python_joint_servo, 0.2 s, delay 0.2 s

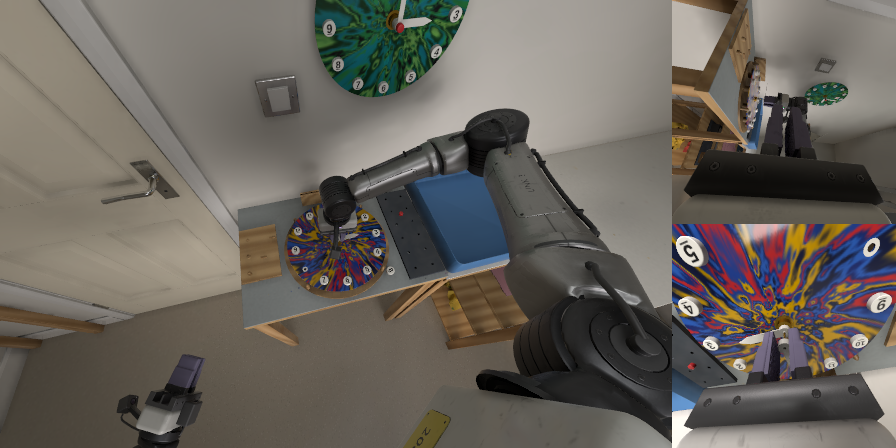R joints 79 56 -104 113 75 -71 -84, 444 -273 79, 0 1 -100, 58 82 0, 15. L joints 70 59 -124 118 81 42 -115, 418 163 118, 57 -82 2, -1 1 100, 8. Torso joints 467. Base. Head -43 59. Camera 209 -46 692, 37 -35 -86, -69 -73 0
right.servo_j([1.375, 0.972, -1.815, 1.977, 1.303, -1.245, -1.464])
right.gripper.move(0.015)
left.servo_j([1.221, 1.026, -2.167, 2.052, 1.418, 0.740, -2.000])
left.gripper.move(0.008)
torso.move(0.467)
base.move(0.000, 0.000, 0.000)
head.move(-0.758, 1.038)

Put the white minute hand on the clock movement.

right.servo_j([1.366, 0.968, -1.817, 1.972, 1.294, -1.237, -1.461])
right.gripper.move(0.000)
left.gripper.move(0.009)
head.move(-0.759, 1.037)
